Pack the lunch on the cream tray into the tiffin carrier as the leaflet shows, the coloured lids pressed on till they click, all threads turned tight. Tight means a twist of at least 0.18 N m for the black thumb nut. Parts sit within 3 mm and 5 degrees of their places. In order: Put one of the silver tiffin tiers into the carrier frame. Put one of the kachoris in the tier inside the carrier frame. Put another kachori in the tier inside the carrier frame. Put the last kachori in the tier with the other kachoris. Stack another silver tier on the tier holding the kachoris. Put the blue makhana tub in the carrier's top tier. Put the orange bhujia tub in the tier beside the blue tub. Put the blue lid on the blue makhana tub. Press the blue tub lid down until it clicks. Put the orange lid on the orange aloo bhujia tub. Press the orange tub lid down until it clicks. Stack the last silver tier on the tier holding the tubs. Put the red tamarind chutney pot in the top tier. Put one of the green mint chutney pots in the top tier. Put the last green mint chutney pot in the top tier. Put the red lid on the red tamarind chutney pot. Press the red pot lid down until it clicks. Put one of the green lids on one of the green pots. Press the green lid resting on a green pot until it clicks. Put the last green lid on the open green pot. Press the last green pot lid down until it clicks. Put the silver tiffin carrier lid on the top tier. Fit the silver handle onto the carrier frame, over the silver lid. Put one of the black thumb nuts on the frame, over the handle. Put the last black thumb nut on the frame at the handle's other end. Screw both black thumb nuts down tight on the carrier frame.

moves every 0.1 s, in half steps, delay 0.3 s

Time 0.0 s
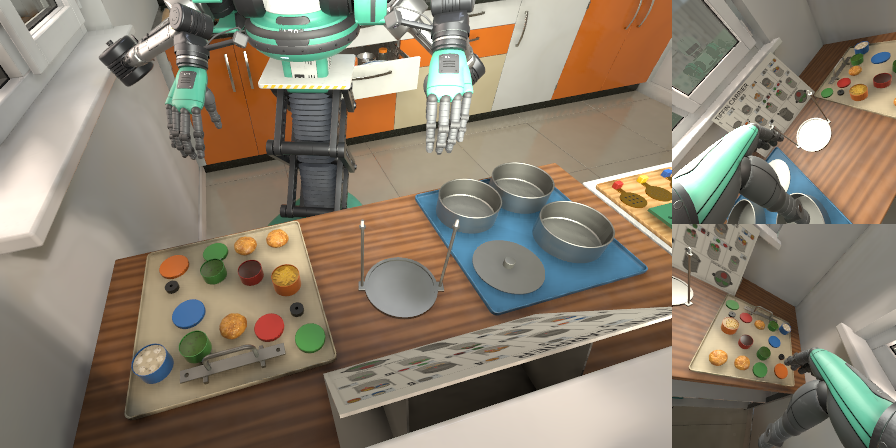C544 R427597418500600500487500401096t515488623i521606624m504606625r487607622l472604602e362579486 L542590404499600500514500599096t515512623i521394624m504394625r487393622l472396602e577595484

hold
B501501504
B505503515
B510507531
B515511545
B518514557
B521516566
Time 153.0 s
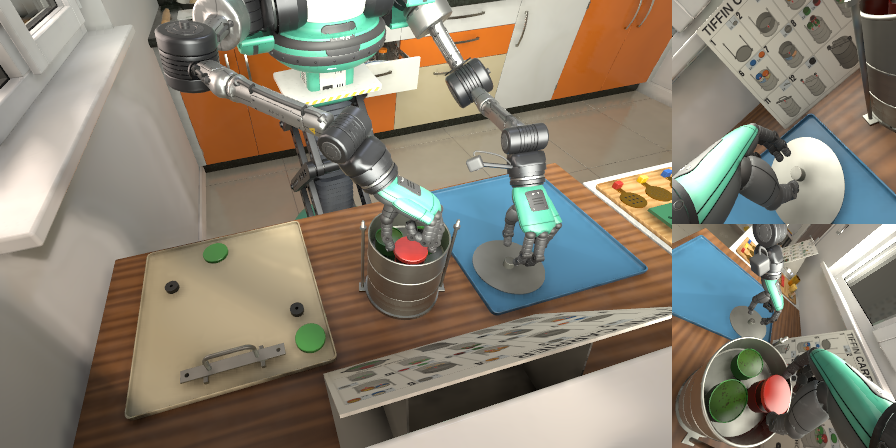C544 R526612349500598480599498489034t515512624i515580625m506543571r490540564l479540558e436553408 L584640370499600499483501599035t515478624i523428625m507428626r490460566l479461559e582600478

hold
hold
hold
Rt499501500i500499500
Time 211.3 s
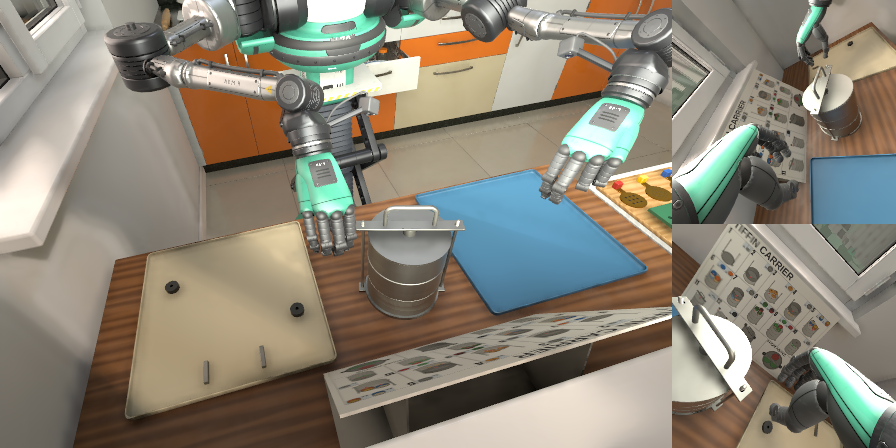C544 R492608349499600499536500407032t515523624i522570625m504570625r487571622l473573609e408554416 L584592361499600499573502569033t515477624i524429625m506429625r490460566l479461560e577551453

R449580488500470500500e483522514
R462572492499472498500
R475562495499476498500
R486546496500484500500
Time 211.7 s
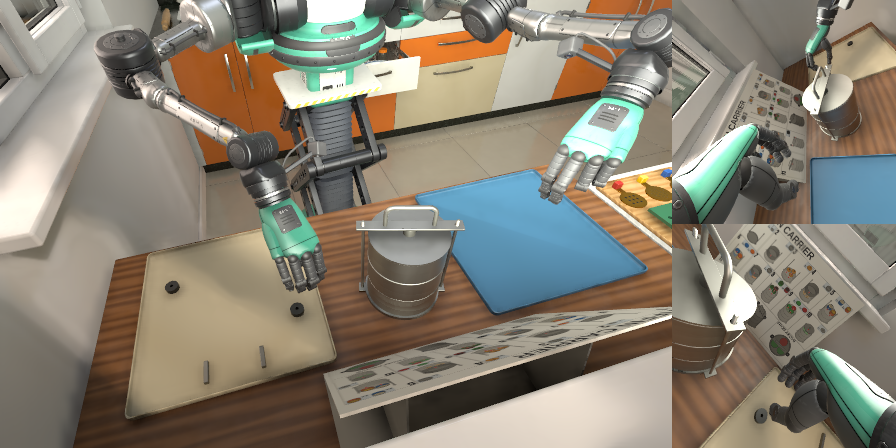C544 R479626345499600499557500418032t515523624i522570625m504570625r487571622l473573609e402559420 L584592361499600499573501569033t515477624i524429625m506429625r490460566l479461560e577551453

R494532499500490500500
R498514501500494500500
hold
hold
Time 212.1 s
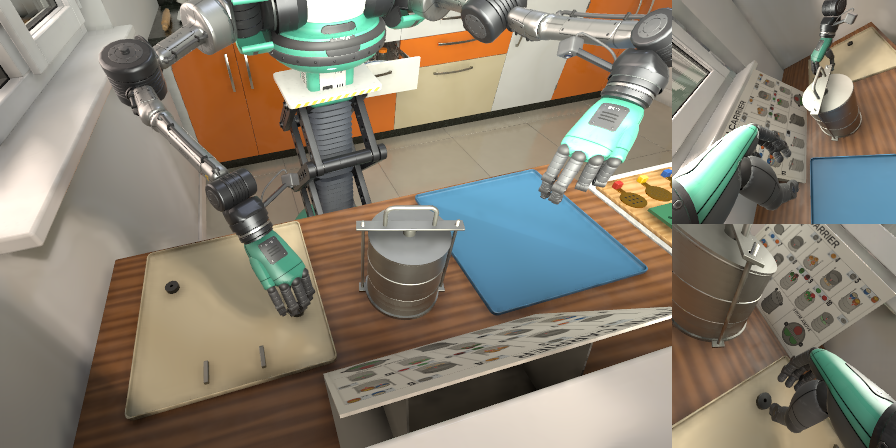C544 R474638344500600499568499427032t515523624i522570625m504570625r487571622l473573609e403563420 L584592361499600499573501569033t515477624i524429625m506429625r490460566l479461560e577551453

hold
Rt500499500i500502500
Rt500491501i500510502m500506501r500495498l500499500
Rt499479502i501523502m500518502r501478485l503486496
Rt500470500i502527500m501529501r502468463l506469480
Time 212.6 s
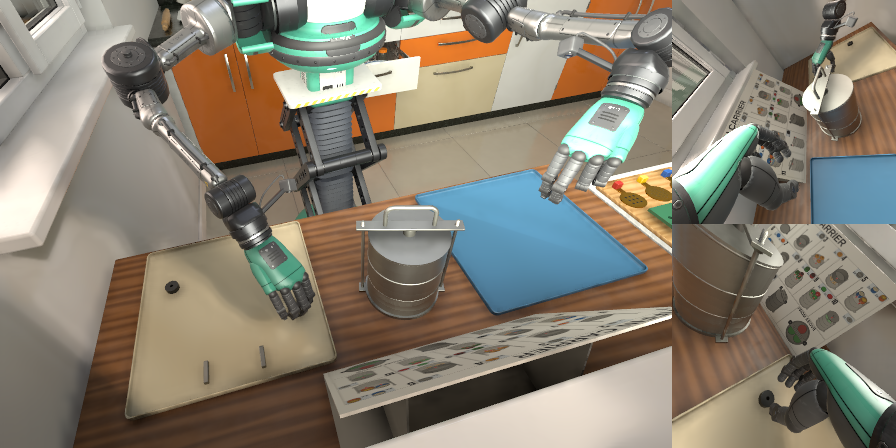C544 R474639344500600499570499428032t515523624i522571625m504570625r487571622l473573609e403564420 L584592361499600499573501569033t515477624i524429625m506429625r490460566l479461560e577551453

Rt500473497i502525497m502530499r502476453l506468462
Rr501491461l502481457
Rt500492498r501499482l501495473
Rl500502488
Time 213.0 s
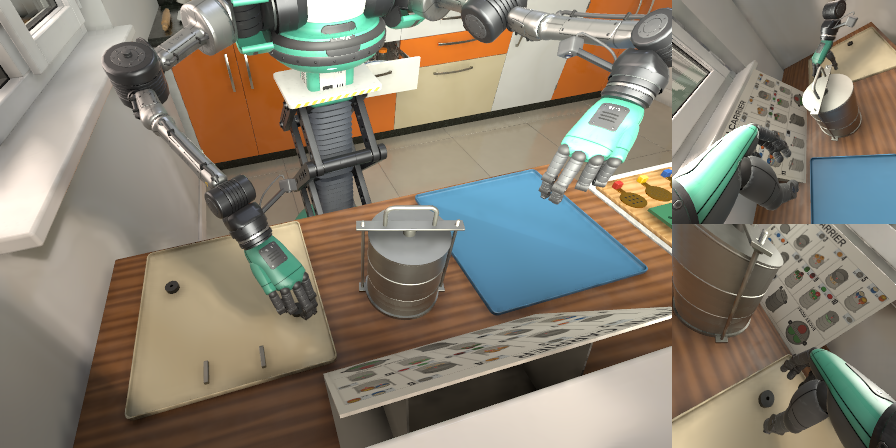C544 R474639344500600499570499428087t515496625i523599626m505597627r489540587l478543590e403564420 L584592361499600499573501569033t515477624i524429625m506429625r490460566l479461560e577551453

Rr500500498l501501496
Rt500505501i500499500m500499499r500501497l501501496
R500502500t500511502i500493501m500494500
R500504500t500511501i500488501m500488500l500500499
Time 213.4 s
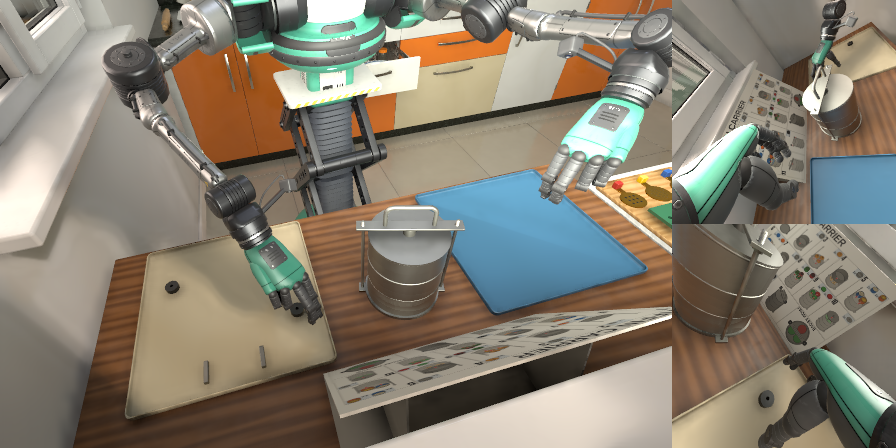C544 R474639344500600499570499428096t515488623i524605624m506606626r490539569l478539562e403564420 L584592361499600499573501569033t515477624i524429625m506429625r490460566l479461560e577551453

R501506502t500513500i500486500m500488500
R498506501t500510500i500488500m500488500
R498508501t500511500i500489500m500488500
R498508501t500513500i500487500m500488500
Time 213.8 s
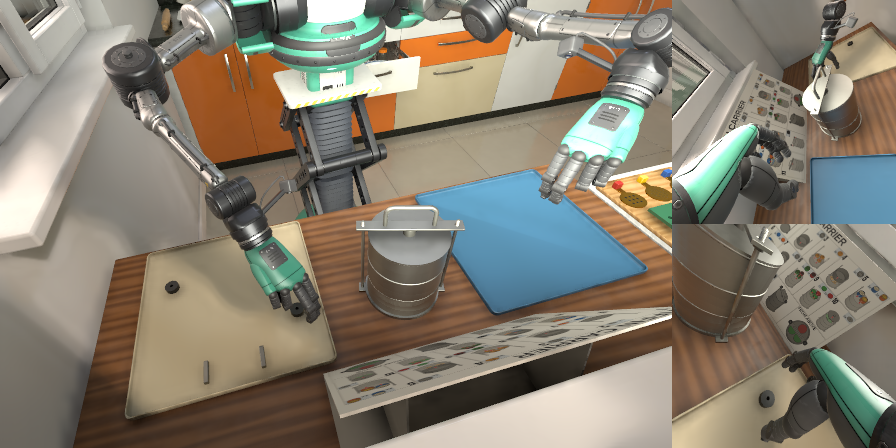C544 R474640344500600499570499428079t515500625i524593626m506596625r490540566l479539560e403564420 L584592361499600499573501569033t515477624i524429625m506429625r490460566l479461560e577551453

R500506500t500513500i500488500m500488500
R500506500t500510500i500494500m500488500
R500506500t500503500i500499500m500498500r500500499
R500506500t500498500i500499500m500499500
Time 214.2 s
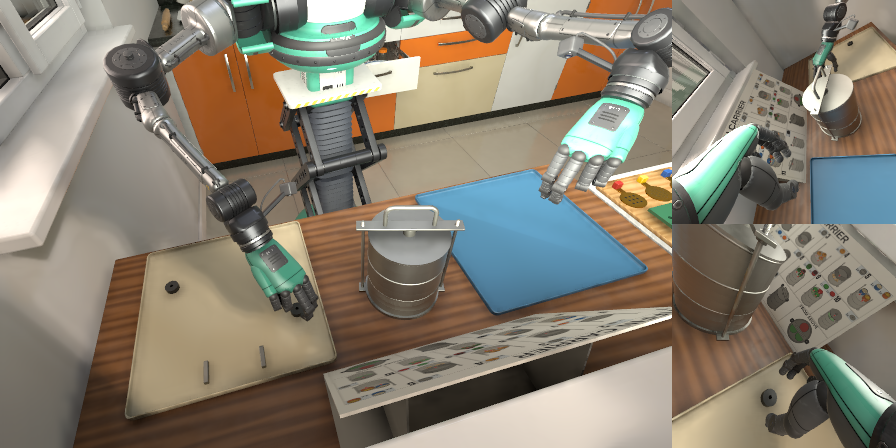C544 R473641344500600499570499428050t515515625i524578625m506581625r490540566l479539560e403565420 L584592361499600499573501569033t515477624i524429625m506429625r490460566l479461560e577551453

R501504502t500501500i500497500m500498500
R501506502t500505499m500495499l500500499
R500506500t500501500i500499500m500499500l500499500
R500506500t500502500i500498500m500499500
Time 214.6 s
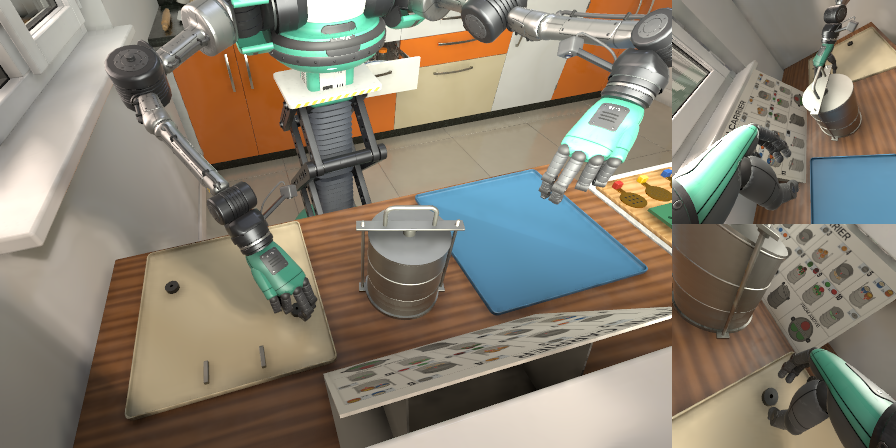C544 R473643344500600499570499428044t515517625i524576625m506577625r490540566l479539560e404565420 L584592361499600499573501569033t515477624i524429625m506429625r490460566l479461560e577551453

R500506500t500499500i500499500r500500501
R498506501
R498506501502502499500l500501500
R498506501
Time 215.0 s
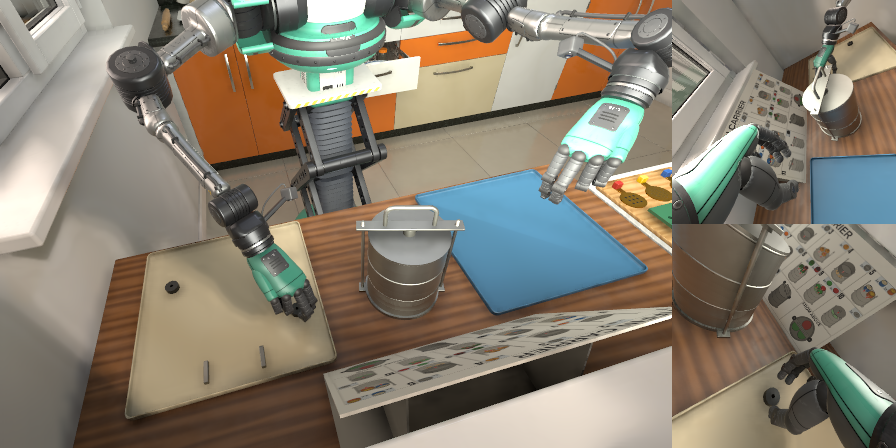C544 R474644344500600499570499428038t515520624i524573625m506574625r490540566l478538560e404566420 L584592361499600499573501569033t515477624i524429625m506429625r490460566l479461560e577551453

R500510500
R500512500
R500516500
R500520500
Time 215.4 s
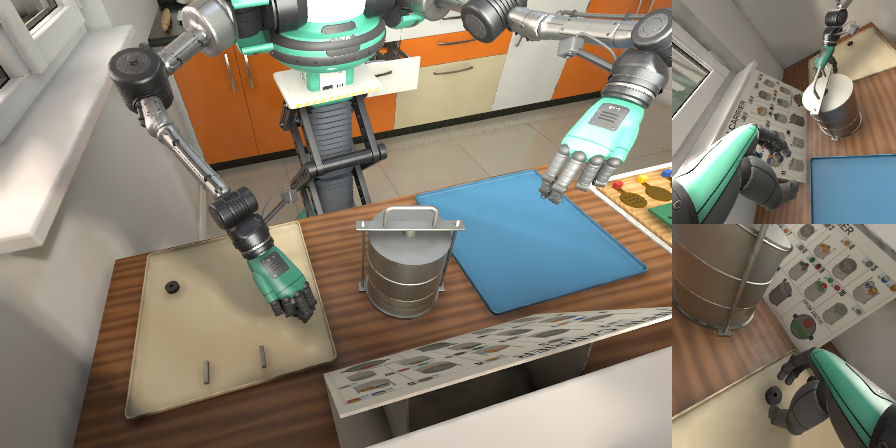C544 R473646344501600500569499428038t515520624i524573625m506574625r490540566l478539560e404566420 L584592361499600499573501569033t515477624i524429625m506429625r490460566l479461560e577551453

R500516500
hold
hold
R501498502t500501500i500499500m500499500
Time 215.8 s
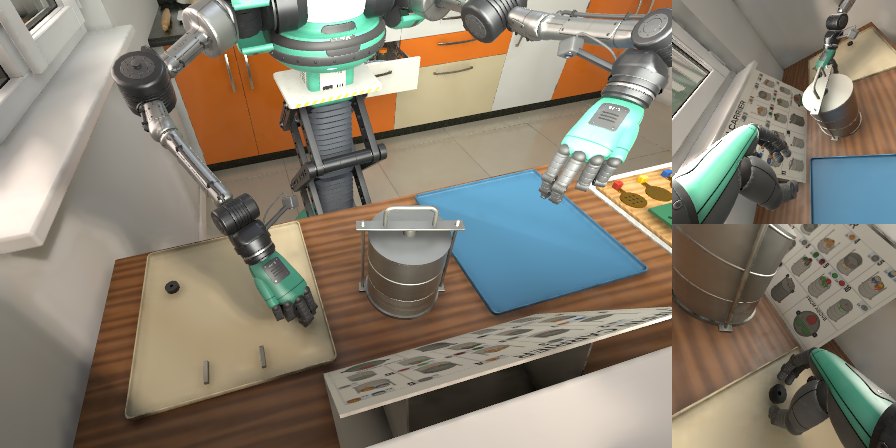C544 R473650344501600500569499428038t515520624i524573625m506574625r490540566l478539560e406568419 L584592361499600499573501569033t515477624i524429625m506429625r490460566l479461560e577551453

R501496502t500505500i500495500m500495500
hold
Ri500495500m500495500
Rt500504500i500495500m500495500
Ri500495500m500495500
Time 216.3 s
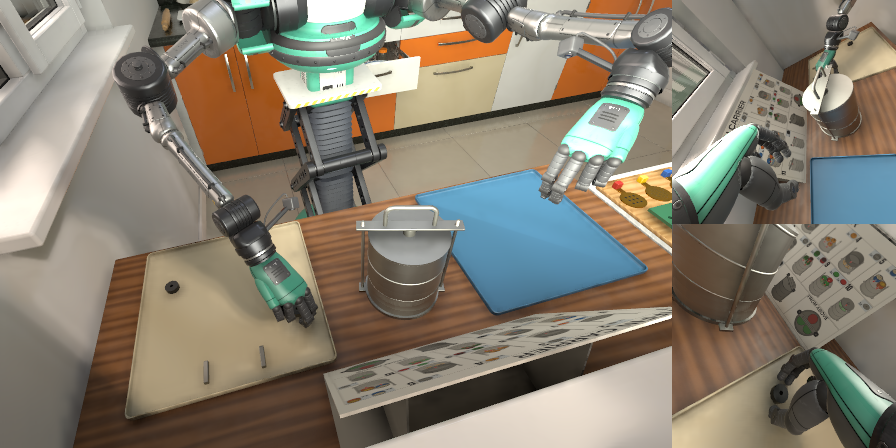C544 R474649344501600500569499428033t515522624i524570625m506571625r490540566l478539560e405568419 L584592361499600499573501569033t515477624i524429625m506429625r490460566l479461560e577551453

Rt500504500i500495500m500495500
Rt500504500i500494500m500495500
Rt500499500i500499500m500498500
Rt500505499i500498499m500499499r500500499l501500499
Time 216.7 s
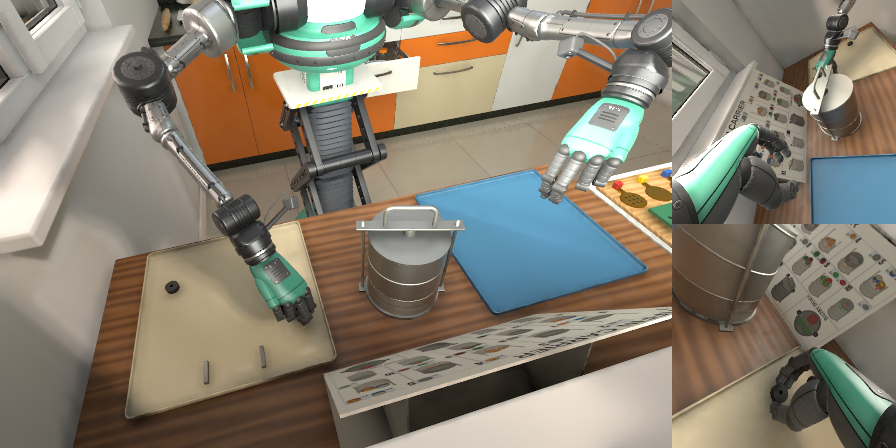C544 R474649344501600500569499428024t515526624i524565626m506565625r490540566l478539560e405568419 L584592361499600499573501569033t515477624i524429625m506429625r490460566l479461560e577551453

Rt501509498i499497499m500498499r500500497l501500497
Rm500498499
Ri499496499m500496499r500500497
R500494500r500500497l500500498
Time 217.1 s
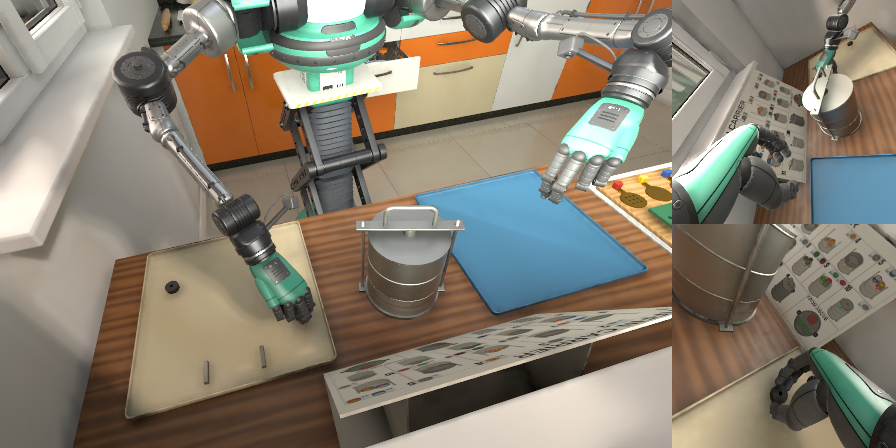C544 R474649344501600500569499428022t515526625i524563626m506563625r490540566l479539559e405568420 L584592361499600499573501569033t515477624i524429625m506429625r490460566l479461560e577551453

R500476500r500500497l500500498
R503454497r500500497l500500498
R516428492r500500497l500501498e498470494
R531410485e507466489
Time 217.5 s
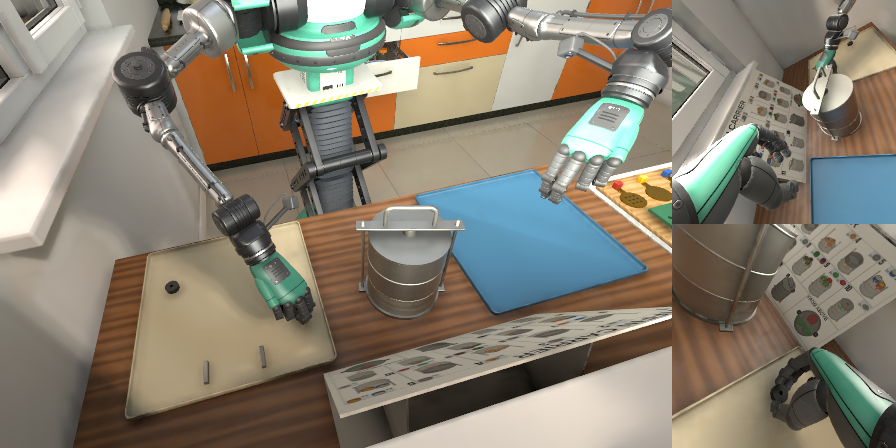C544 R474649344501600500569499428021t515527624i524563626m506563626r490540562l479539556e405567420 L584592361499600499573501569033t515477624i524429625m506429625r490460566l479461560e577551453

R549404478500498500500e523470481
R562410475r500501499l500501498e540474473
R575414475
R579420477
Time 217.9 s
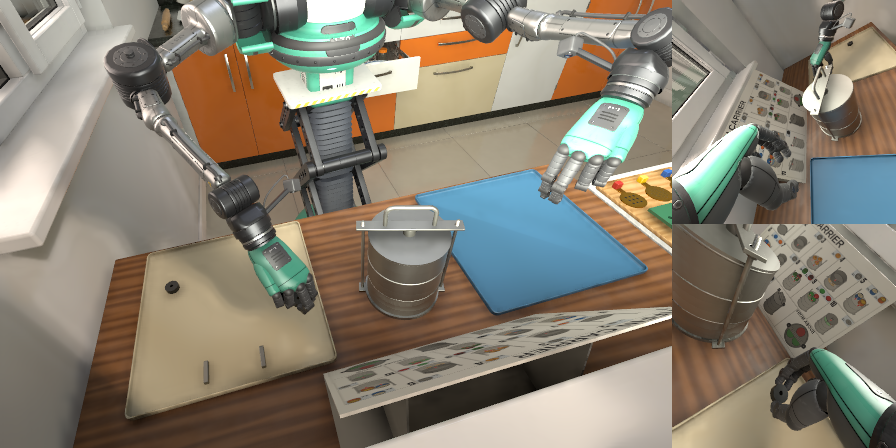C544 R478633342501600499569499428021t515527624i524563626m506563626r490540559l478540554e406561418 L584592361499600499573501569033t515477624i524429625m506429625r490460566l479461560e577551453

R584424480498500501500r499501499
R590428486
R593430494
R595434503e574470483
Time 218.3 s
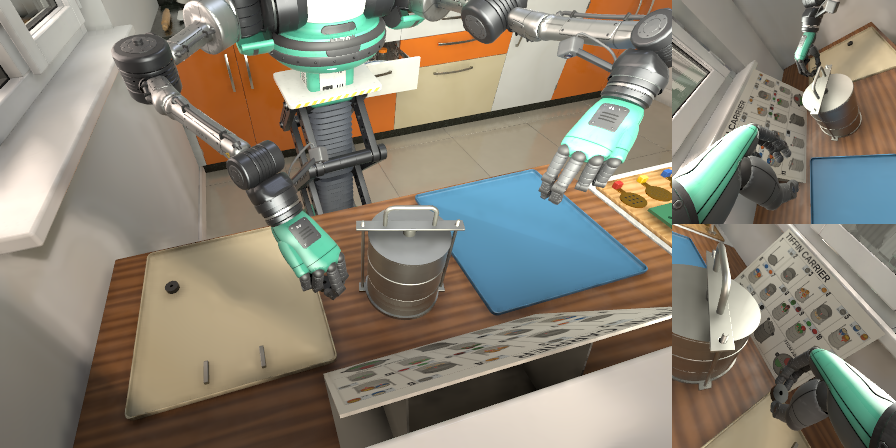C544 R494615337501600500570499428021t515527624i524563626m506563626r490541558l478541552e418556412 L584592361499600499573501569033t515477624i524429625m506429625r490460566l479461560e577551453

R597440514e572468487 Le497492500
R597444524e571470491
R596452538500498500500e561476496
R595458547
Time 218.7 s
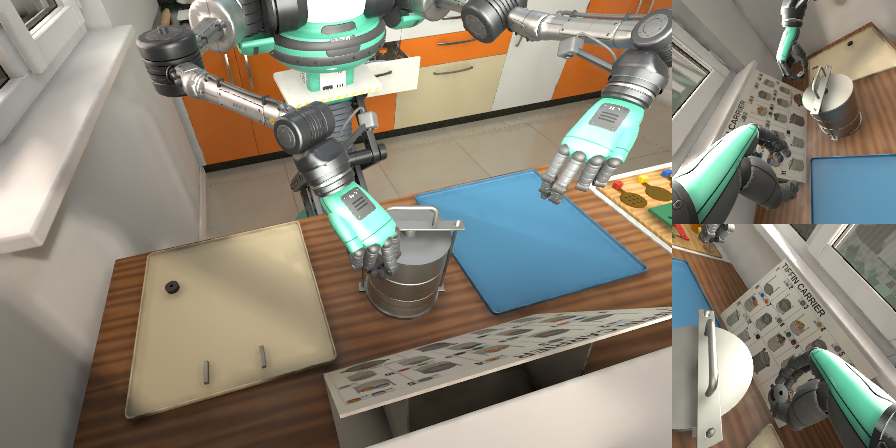C544 R514601336501600500570499428021t515527624i524563626m506563626r490541558l478541552e434550408 L584592361499600499572501569033t515477624i524429625m506429625r490460566l479461560e577550453

R589474559
R583488567
R565510561
R546528547e523500502
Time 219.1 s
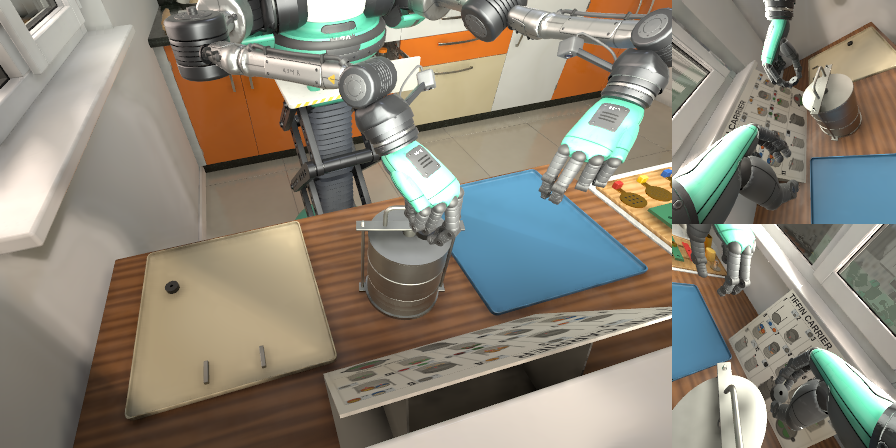C544 R534592345500600500570500429021t515527624i524563626m506563626r490541558l478541552e447546408 L584592361499600499573501569033t515477624i524429625m506429625r490460566l479461560e577551453

R524536529
R509530514
R501520504
hold
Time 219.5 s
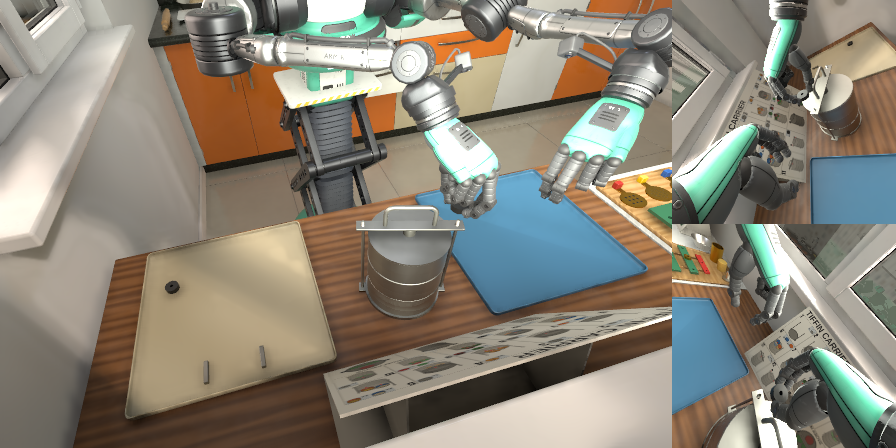C544 R547595356500600499570499429021t515527624i524563626m506563626r490541558l478541552e452546408 L584592361499600499573501569033t515477624i524429625m506429625r490460566l479461560e577550453

hold
hold
hold
hold
